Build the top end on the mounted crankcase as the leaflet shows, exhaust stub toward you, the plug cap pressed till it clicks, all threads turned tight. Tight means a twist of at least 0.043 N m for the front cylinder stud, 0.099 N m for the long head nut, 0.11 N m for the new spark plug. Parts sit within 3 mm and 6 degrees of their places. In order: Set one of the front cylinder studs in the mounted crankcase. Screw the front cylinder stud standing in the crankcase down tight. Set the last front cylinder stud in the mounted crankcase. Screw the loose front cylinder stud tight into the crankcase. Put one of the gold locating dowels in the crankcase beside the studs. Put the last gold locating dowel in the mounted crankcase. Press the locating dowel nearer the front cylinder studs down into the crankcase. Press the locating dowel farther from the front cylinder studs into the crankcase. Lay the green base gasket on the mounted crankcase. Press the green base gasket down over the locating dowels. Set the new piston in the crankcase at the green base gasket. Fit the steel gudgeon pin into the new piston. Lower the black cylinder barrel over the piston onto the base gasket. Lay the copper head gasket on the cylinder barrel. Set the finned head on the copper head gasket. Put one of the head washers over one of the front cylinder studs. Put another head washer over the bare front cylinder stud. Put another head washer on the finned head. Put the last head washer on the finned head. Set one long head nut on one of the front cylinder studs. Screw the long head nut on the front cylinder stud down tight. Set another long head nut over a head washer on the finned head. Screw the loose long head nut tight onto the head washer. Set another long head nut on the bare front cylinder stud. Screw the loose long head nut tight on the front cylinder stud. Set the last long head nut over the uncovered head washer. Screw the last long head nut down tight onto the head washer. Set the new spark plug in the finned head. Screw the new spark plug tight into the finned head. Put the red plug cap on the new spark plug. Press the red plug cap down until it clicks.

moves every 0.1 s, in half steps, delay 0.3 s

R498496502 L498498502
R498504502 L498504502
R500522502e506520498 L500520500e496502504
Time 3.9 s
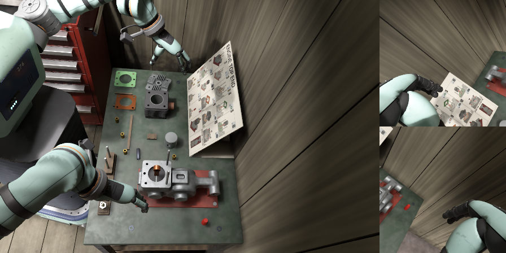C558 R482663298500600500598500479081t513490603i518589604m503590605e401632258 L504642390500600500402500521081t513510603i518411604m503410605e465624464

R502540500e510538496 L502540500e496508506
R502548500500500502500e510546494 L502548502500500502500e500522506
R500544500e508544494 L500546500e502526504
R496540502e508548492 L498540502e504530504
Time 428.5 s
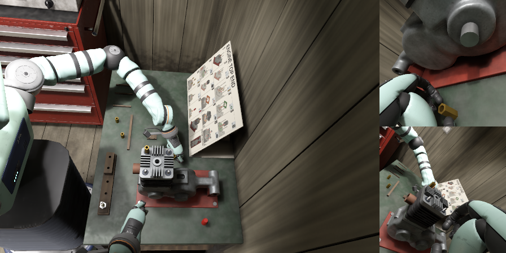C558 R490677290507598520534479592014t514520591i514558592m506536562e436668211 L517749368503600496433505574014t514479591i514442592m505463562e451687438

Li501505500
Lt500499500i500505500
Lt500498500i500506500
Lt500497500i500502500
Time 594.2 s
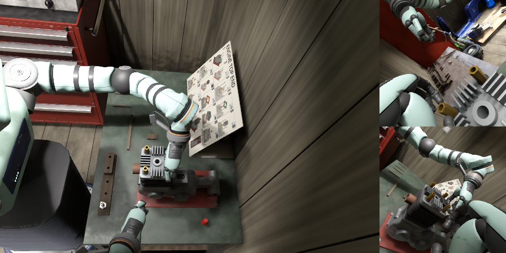C558 R490676290507598520534479592014t514520591i514558592m506536562e436668210 L510686328501600496483504598012t514478591i514443592m505464563e467674405

L497498503497384501500
L497496501497384501500
L496496500500384500500
L496496500500384500500
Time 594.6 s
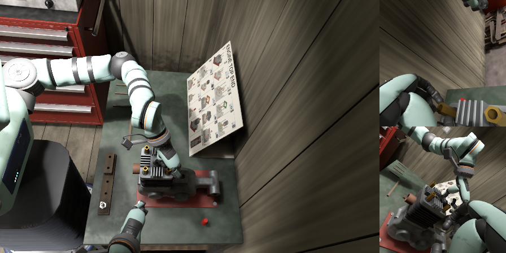C558 R490677290507598520534479592014t514520591i514558592m506536562e436668211 L509687328504600498413505549012t514478591i514443592m505464563e466664410

L495494502500382500500e481404394
L495494502502382501500
L497494503503400499500t500496500i500505500
L497494501501446498500t501495500i501505500
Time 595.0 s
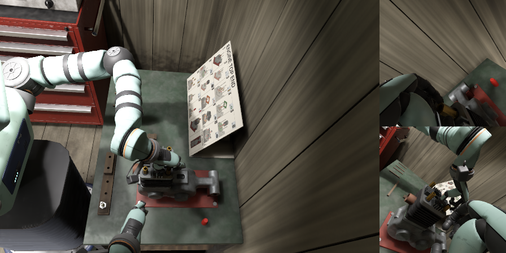C558 R490677289507598520534479592014t514520591i514558592m506536562e436668211 L509687329504600501407504464012t514478591i514443592m505464563e464644392

Li501505500
L496496505500498500500t500497500i500505500
Li500505500
Lt499503500i500505500
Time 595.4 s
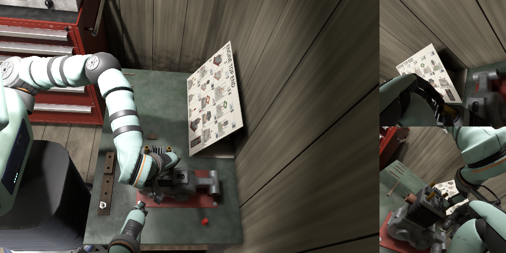C558 R490677289507598520534479592014t514520591i514558592m506536562e436668211 L509686328504600504433506426006t515474591i515447592m505464563e459636378

Li501505500
Lt501492496i502509495m500500499
Lt503478488i505519485m500500497
Lt505470478i507525474
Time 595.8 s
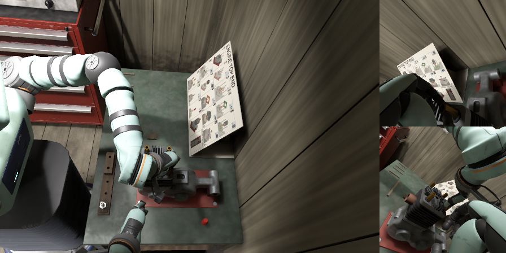C558 R490677289507598520534479592014t514520591i514558592m506536562e436668211 L509686329504600504433506426006t514476591i515451593m505464563e459636377

L497496501500508500500t505471478i507525474m501500497
L497498501500528500500t505470477i507527473m501500497
L499498502500544500500
L499498502498550499500i508528471m500500497
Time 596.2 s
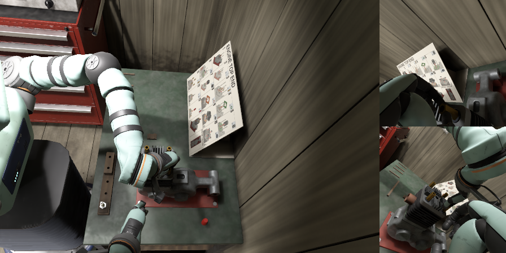C558 R490677289507598520534479592014t514520591i514558592m506536562e436668211 L509686329504600504431505428002t515473590i515452592m505464560e460636378

Re502502501 L499498502500550500500t505472476e520542554
L499498502500550500500
L499498502500550500500m500500498
L499498502500550500500
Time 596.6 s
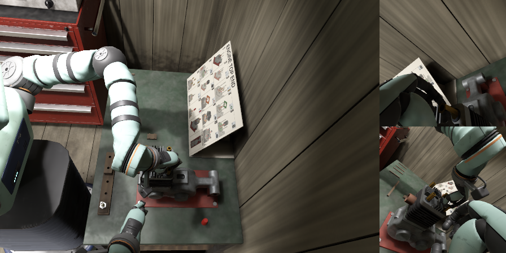C558 R490677290507598520534479592014t514520591i514558592m506536562e436668211 L509686329505600502410505457002t515471591i515451593m506464556e463642389

L499498502500550500500
L499498502500550500500m500499498
L499498502500542500500
L499498502500522500500
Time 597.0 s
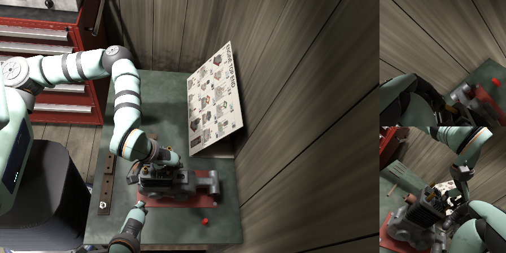C558 R490677290507598520534479592014t514520591i514558592m506536562e436668211 L509686329505600501400505494001t515471591i515451593m506464554e465651400

hold
hold
hold
L500498500498516499500
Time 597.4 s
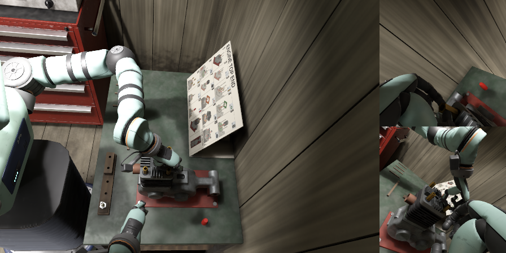C558 R490677290507598520534479592014t514520591i514558592m506536562e436668211 L509686329505600500401505513002t515471591i515451593m506463553e466655404

L500498500498534499500
L499498502500542500500
L500498500500542500500
L498498499500540500500
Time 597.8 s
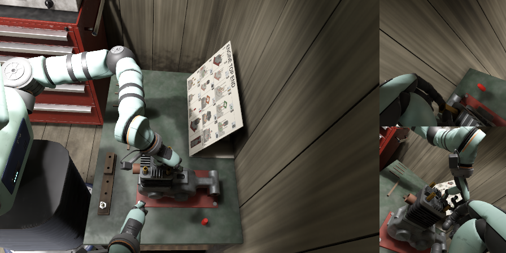C558 R490676290507598520534479592014t514520591i514558592m506536562e436668211 L509686329505600498403505525002t515471591i515451592m506463553e466658407

L498498499501540498500
L498498499501542498500
L498498499500540500500
L498498499498524499500
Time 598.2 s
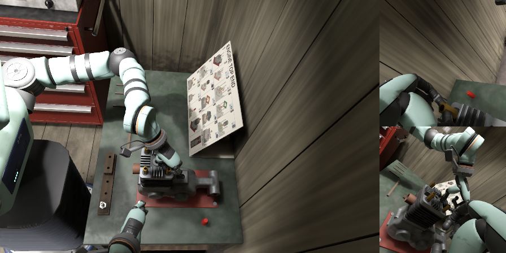C558 R490677290507598520534479592014t514520591i514558592m506536562e436668211 L510686329504600498416505554002t515471591i515451592m506463553e466664410

L497498501498508499500
hold
hold
L498498499500518500500
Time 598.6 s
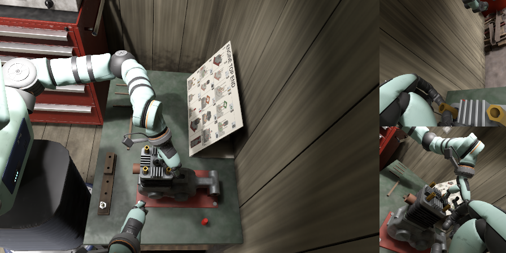C558 R490677290507598520534479592014t514520591i514558592m506536562e436668211 L510686328504600496427506568002t515471591i515451593m506463553e466667412

L498498499500536500500
L496498498500542500500
L496498498500542500500
L496498498500542500500
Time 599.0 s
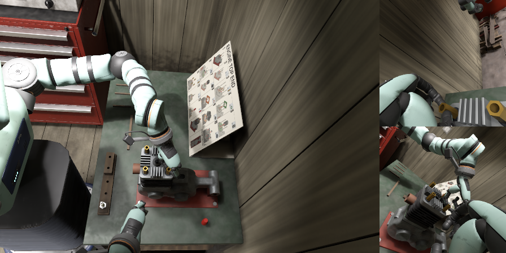C558 R490677290507598520534479592014t514520591i514558592m506536562e436668211 L510686328503600496437505577002t516471591i515451593m506463553e466669412

L494498498500542500500
L494498498500542500500
L492498499500540500500
L492498499500526500500
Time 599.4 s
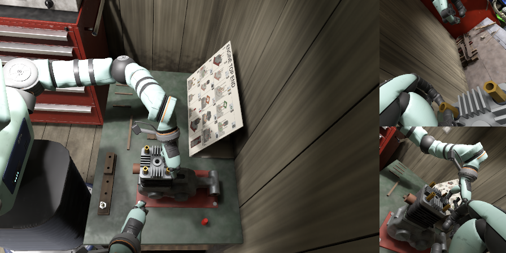C558 R491677290507598520534479592014t514520591i514558592m506536562e436668210 L510686328502600495463505593002t518471591i515450593m506463553e466672409

hold
Lt499473476i508530470
hold
L496496500500500500500
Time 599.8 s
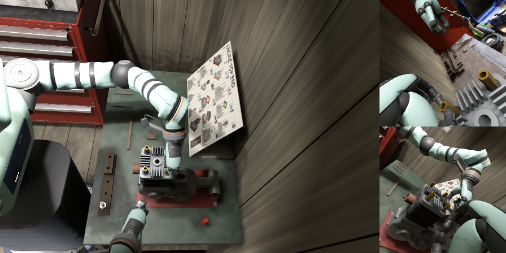C558 R491677290507598520534479592014t514520591i514558592m506536562e435668210 L510686328501600495481506598002t519471591i515450593m506463553e467673407

hold
hold
hold
L497498501500500500500
hold
